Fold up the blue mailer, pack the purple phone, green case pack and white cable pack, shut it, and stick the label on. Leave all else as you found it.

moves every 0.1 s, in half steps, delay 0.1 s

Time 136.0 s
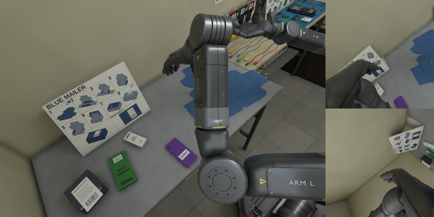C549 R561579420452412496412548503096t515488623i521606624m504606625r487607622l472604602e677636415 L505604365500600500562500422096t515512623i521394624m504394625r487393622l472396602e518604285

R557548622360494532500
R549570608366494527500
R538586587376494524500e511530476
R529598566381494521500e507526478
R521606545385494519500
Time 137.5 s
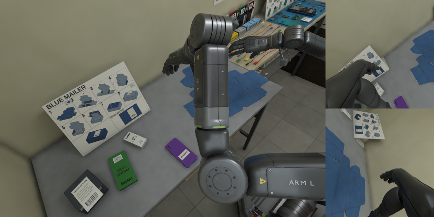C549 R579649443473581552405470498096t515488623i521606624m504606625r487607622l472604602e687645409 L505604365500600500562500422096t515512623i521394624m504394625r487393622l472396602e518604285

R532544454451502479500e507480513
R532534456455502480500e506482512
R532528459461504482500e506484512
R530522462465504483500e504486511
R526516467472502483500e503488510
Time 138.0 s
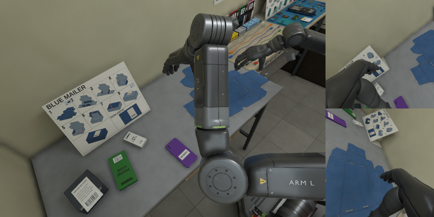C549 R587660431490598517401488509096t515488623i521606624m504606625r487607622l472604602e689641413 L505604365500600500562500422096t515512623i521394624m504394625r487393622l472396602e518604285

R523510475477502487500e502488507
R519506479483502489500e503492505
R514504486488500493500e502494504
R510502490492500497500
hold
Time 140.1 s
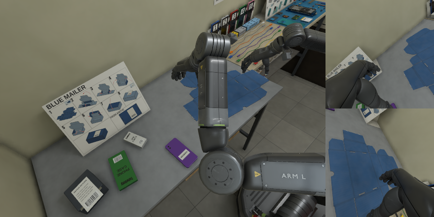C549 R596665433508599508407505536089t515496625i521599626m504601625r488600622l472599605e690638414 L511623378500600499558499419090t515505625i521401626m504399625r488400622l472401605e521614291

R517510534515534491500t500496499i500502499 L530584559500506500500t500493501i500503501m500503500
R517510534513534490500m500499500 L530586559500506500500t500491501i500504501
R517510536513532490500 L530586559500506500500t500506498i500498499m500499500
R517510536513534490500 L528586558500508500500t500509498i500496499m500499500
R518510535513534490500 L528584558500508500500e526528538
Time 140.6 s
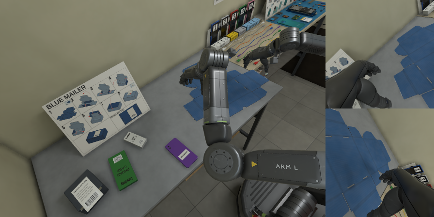C549 R601668442519597515421506562089t515495625i521599625m504599625r488600622l472599605e687639414 L518645393501600498554498416079t515497626i521405626m504402625r488400622l472401605e526624299

R518512535513534490500 L528586558500506500500e529526541
R519516538515532491500 L528586558500506500500
R518524542515532491500 L520590555
R519536546512532492500 L511594547500504500500
R518558545508524493500 L492596532
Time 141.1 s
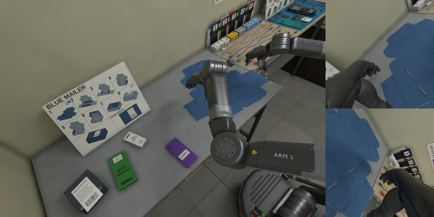C549 R606672452531593518443503582090t515495625i521600625m504599625r488600622l472599605e682640413 L524667408501600497549497413090t515505624i521401626m504401625r488400622l472401605e534631310

R516572541505512497500 L478590521503502500500
R510556526504504498500 L478562508
hold
L498500499502500501500
hold
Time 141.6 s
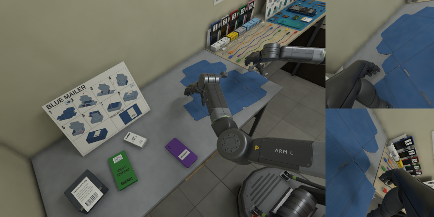C549 R609684461537591518453501588090t515495625i521600625m504599625r488600622l472599605e680643411 L521685413502600497548497412090t515505624i521401626m504401625r488400622l472401605e539636314

hold
R487526490 L487524490
R477550484 L474548484
R478556485 L477556484
R491536493 L492536491
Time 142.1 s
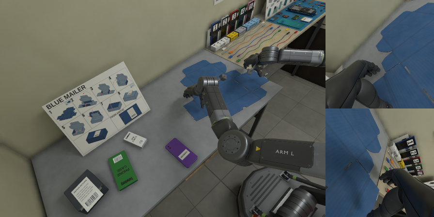C549 R607689459537591518453501588090t515495625i521600625m504599625r488600622l472599605e678644409 L519690412501600497548497412090t515505624i521401626m504401625r488400622l472401605e540637313

R502520484500496500500e507504498 L511520473500496500500
R507506472500492500500 L520506452500492500500
R509500466500490500500 L527502434500490500500e481518437
R507500465500490500500i501498501 L528502433498490499500
R506500467500490500500i501497501 L527502434498488499500i500501500
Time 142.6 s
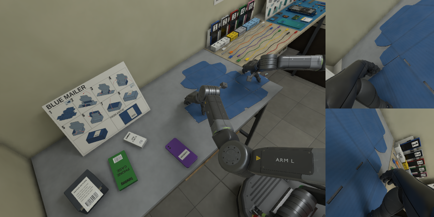C549 R606694455536591520449501586091t515495625i520601625m504599625r488600622l472599605e679646408 L521694404501600498551498414091t515505624i521400625m504399625r488400622l472401605e539641305

R505500465500488500500 L527502434498488499500m500502501
R507500465498488499500 L527502434498490499500
R507500465498490499500i501497501 L528502433498490499500
R507500465498490499500i501496501 L526502432497488498500i500501500m500503500
R508498468498490499500 L524502437496490499500
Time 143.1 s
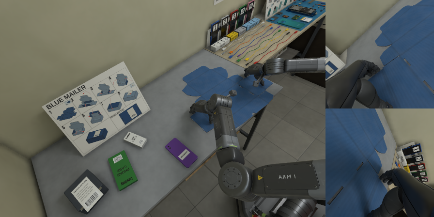C549 R607694447534591524441501581091t515494624i521601625m504599625r488600622l472599605e684648407 L527694389501600499559499419091t515506624i521400625m504399625r488400622l472401605e537645290

R505490481 L514494460496494499500
R498480496 L504482485i500501500
R494462508 L495464503498498499500
R493454509i500502500 L494452508m500499500e484480513
R496464505 L498462506i500499500
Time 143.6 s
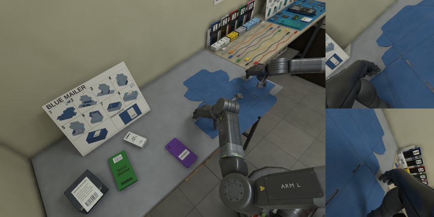C549 R607691443533591525438502578089t515494624i522597626m504599625r488600622l472599605e686647407 L529692381502600498562497422089t515506624i521401625m504402625r488400622l472401605e536645284

R499482502
L501496498
hold
hold
hold
hold
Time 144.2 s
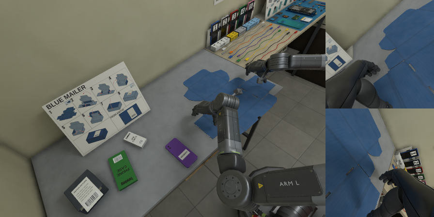C549 R606687444533591524438502578090t515494624i522599626m504599625r488600622l472599605e685646409 L529687382502600497563497422090t515506624i521400625m504401625r488400622l472401605e534643285

L503496500
hold
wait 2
R501488496490500513500t500503500i499499500m500497500r500497500 L543490478512502507500t500497500i500503500m500503500r500503500
R499478494481502523500t500505500i499493500m500495500r500492500l501496502 L585482460524504514500t500491500i500509500m500508500r500508500l500504502
R501472493475502531500i500490500m500495500r500495500l501493503 L614482453532504518500t500488500i500512500m500512500r500512500l501507503
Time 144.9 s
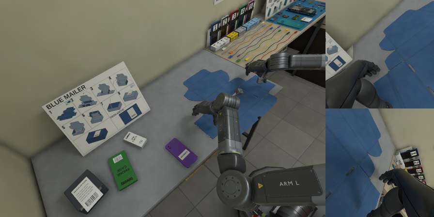C549 R606686444531592523438502578089t515495625i521599626m504599625r488599622l472599605e686646409 L531686382500600500563500422089t515505624i521401625m504401625r488401622l472401605e534643284

R500472490474500530500t500504500i500497499m500495500r500495500l500493503e536492506 L619484467530502516500t500489500i500512500m500512500r500512500l501508503
R496474489473492527500t500504500i500498499m500495500r500496500l500497501 L621494483526502516500t500489500i500512500m500512500r500512500l500509503
R489478488477484523500t500504500i500499500m500496500l500498501 L619502498523502516500t500489500i500512500m500512500r500512500l500510501e556554506
R483482486483474518500t500507500i500496500m500498500 L615508500525500517500t500490500i500512500m500512500r500512500l500513501e563554504
R480486484488466511500t500501500i500499500m500499500 L611512492528500520500t500491500i500510500m500510500r500511500l500511500e568550495
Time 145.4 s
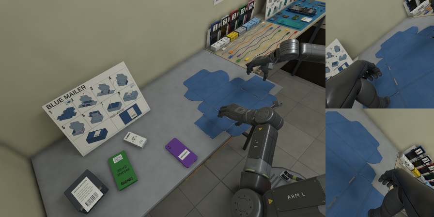C549 R604681441508600503434504575073t515502625i521590625m504591625r488590622l472592608e694644410 L558684376486596523559527424052t515487625i521421625m504420625r488420622l472413609e544655275

R480490484495462506500t500505500i500497500m500498500 L597512480532502521500t500491500i500505500m500505500r500505500l500510500e563542476
R478492483498460503500t500499500i500501500m500499500 L584514472535504520500t500499500r500503500l500505500e556534465
R479496481499460502500 L573516469535504520500t501489498i500508499m500505499l500504500e550528460
R478496483499462502500 L566516471532504518500t500498500i500501500m500501500e545522466
R477496484500462500500 L543510481521502512500t500492498i500504499m500502499l500501500
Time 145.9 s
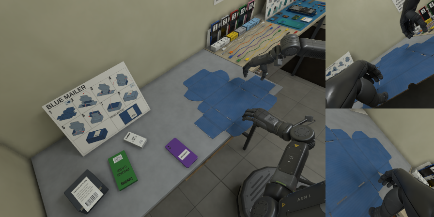C549 R599679437503600499414503550068t515506625i521589625m504589625r488590622l472591609e695642412 L581687372471583548551556434031t515477624i521431625m504430625r488430622l472427609e559665269

R477496484500460500500 Lt499503500i500497500m500499500
R477496484500460500500
R478496483499462502500 L498500499t500504501i500497501
R478496483499462502500
R480496484500462500500
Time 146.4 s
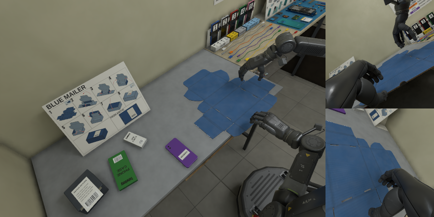C549 R593678433503600499402503519069t515505625i521589625m504589625r488590622l472591609e691640414 L586688370468576556547564440029t515475624i521431625m504431625r488430622l472428609e563666267

R480496484500460500500
R477494484500460500500
R477496484500462500500
R478496483500460500500
R478496483500460500500
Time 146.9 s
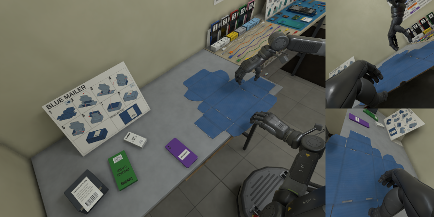C549 R588677429503600500401503485069t515505625i521589625m504589625r488590622l472591609e684638415 L586688370468576556547564439030t515476624i521430626m504431625r488430622l472428609e563666267

R477496481499460502500
R473502479500462500500
R468510472500464500500 L500502500
R457528458500472500500 L498522503
R449548449500484500500 L495544506
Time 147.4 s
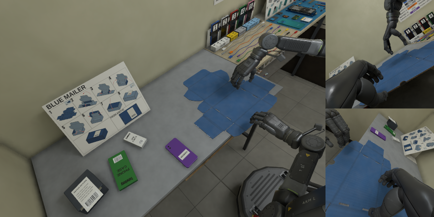C549 R582678424503600501411503454069t515505625i521589625m504589625r488590622l472591609e673636415 L586688370468576556547564439030t515476624i521430626m504431625r488430622l472428609e563666267

R463568460 L490544510
R484572482 L485530516
R500564497 L480512525
R503550500 L478504531e489496524
R502526501 L478496531
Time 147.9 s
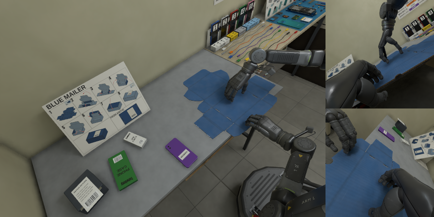C549 R575693417503600501415503447069t515505625i521589625m504589625r488590622l472591609e665641409 L583696374468576556547564439030t515476624i521430626m504431625r488430622l472428609e563667268

R504522501501500498500 L480492528
Rm499502501 L486482517
L490468510t500499500
Rm499503501 L490458510501502498500
Rm499504501 L486456514504504495500t500496500
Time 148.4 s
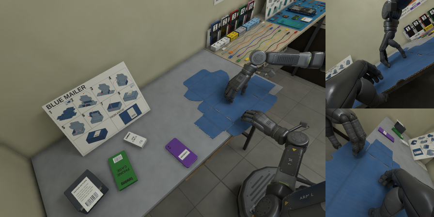C549 R574694417500600500415500447069t515504624i521588625m504587625r488590622l472591609e665642408 L580693379468577556547564439033t515479625i521430626m504431625r488430622l472428609e561666272

Ri500502500 L482462519497506490500
L481470521491506485500t500492499e469482516
Rt500499500m500505502 L480474522488506483500t500490499
L480476522488504480500t501489499
L480480525486504479500t501488499
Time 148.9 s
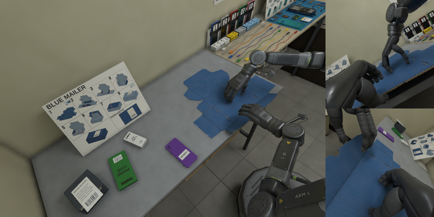C549 R574694417500600501415500448069t515505625i520589625m504588625r488590622l472591609e665642408 L577686382477581554550557435036t514482625i521430626m504431625r488430622l472428609e555663274

Ri501501501m500505502 L479482527485504478500t501488498
Rt499498500m500506502 L475484528482504478500t502488498
L475488528482502478500t502487498
Rt499500500i501501500 L474494530482502478500t502488498
Rt500501500 L475498531483502479500
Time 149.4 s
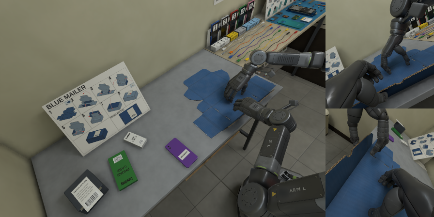C549 R574694417499600501415500448071t515503625i521589626m504589625r488590622l472591609e666642408 L573682387494590542557538427032t514477625i521430626m504431625r488430622l472428609e549658280

Rt500503500m500501501 L474502530482502481500t502490498
Rt500508500i500498500m500499500 L475504531482500481500t502492498e479476537
Rt501511500i500496500m500498500 L474506533487500487500t502493498
Rt501509500i500497500 L473510534495500493500t502494498
Rt500506500m500499500 L475514531
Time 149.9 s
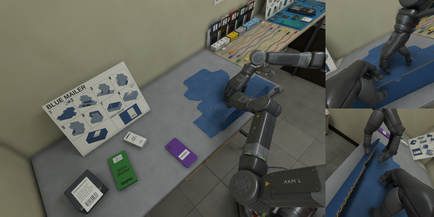C549 R574694417500600501415500448067t515506624i521589626m504588625r488590622l472591609e665642408 L568683393510595529560518422028t515473624i521430626m504431625r488430622l472428609e545653288

Rt500502500m500500501 L480516525t502494499
Rt500501500i500499500m500501500 L488512516
Rt500499500
L496502505
Rt500498500
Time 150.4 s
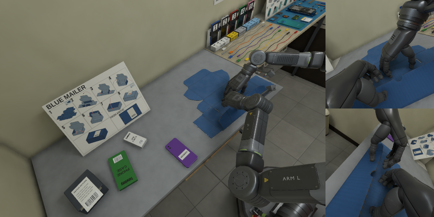C549 R574694417500600501415500448065t515508624i520589625m504587624r488590622l472591609e665642408 L565686397511595529560517422029t516475624i521430626m504431625r488430622l472428609e545653291

Ri501500500 Lt500494499
Rt500497500 L505498494t499498500i500506500m500504501r500505500l500505500
L519488477t499500500m500504500
R507508501m500502501 L531486461505500507500i500506500m500505500r500505500l500505500
R507488501 L536490455513500513500i500506500m500505500r500505500l500505500
R504478524501506496500 L536498455519498521500i500506500m500505500r500505500l500506500e517524452
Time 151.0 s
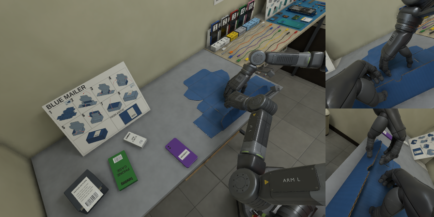C549 R574694417501600501415501448067t515507624i521589625m504588624r488590622l472591609e665642408 L568683394509595530560519422025t515475624i521436626m504435625r488435622l472433609e545654288

R496478563500520500500t500498500 L532502459521498525500i500507500m500505500r500505500l500506500
R491486592500530503500t500499500 L528504468515500517500i500507500m500505500r500505500l500506500
R492492571500524503500 Li500507500m500505500r500505500l500506500
Ri500501500 Li500506499m500505500r500505500l500506500
Lm500505500r500505500l500505500
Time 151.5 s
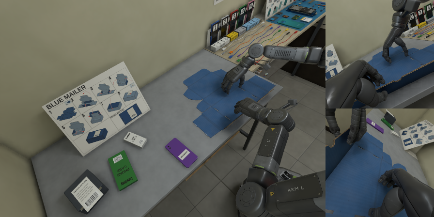C549 R573691431501600500408501461070t515505624i521589625m504589625r488590622l472591609e663638410 L574684386496591542557537426016t515475624i521446626m504443625r488443622l472442610e549658279

R500498497 Lt500498500m500503500r500505500
Lt501489498i500504499m500501499
Lt500495500i500499500m500502500
R501498498 Lt500496500i500501500m500501500r500502500l501501500
Lt501488497i499505498m500504499r500504500l500502500
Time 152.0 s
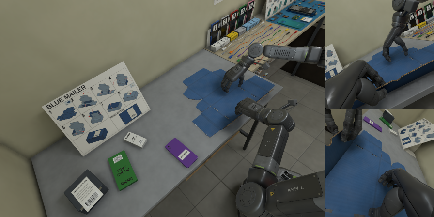C549 R573691431501600500408501461070t515505624i521590625m504589625r488590622l472591609e663638410 L574684386496591542557536426004t515469624i521452625m504448625r488449622l472447610e549658279

R501496496 Lt502475491i499512494m500507496r500499500l500499500
R501498486500496500500 L501498498502498504500t503471488i498516493m500508496r500503500l500503500
L501500498t503474489r501506497
R496498527499508502500 L501502498498504493500t503474489i496517492m501508497
R492498568499522502500 L503504500491508483500r501507497
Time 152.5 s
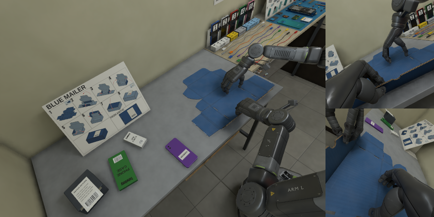C549 R573691430501600500408501460070t515505624i521590625m504589625r488590622l472591609e663639410 L574684386495590543557538427000t516465623i522453625m504451624r487451622l472450610e550659279

R493508561500520503500 L502506501487512477500t503473488r501505498
R497522526 L503508502486512476500
R502526501 L502510501486512473500
R501522498 L504510501486510476500
R503516500 L506510499491506483500
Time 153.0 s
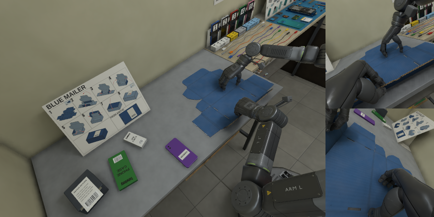C549 R571694439499600500405499470070t515505624i521590625m504589625r488590622l472591609e659637410 L574684386514593534555522419000t515466624i521454624m505453624r488453621l472451610e544655280

L504504501493502489500
L497484510487500487500
Rm500503501 L489462520480500484500
L483448525478500483500
Rt500502500 L483450525480500484500e475462551
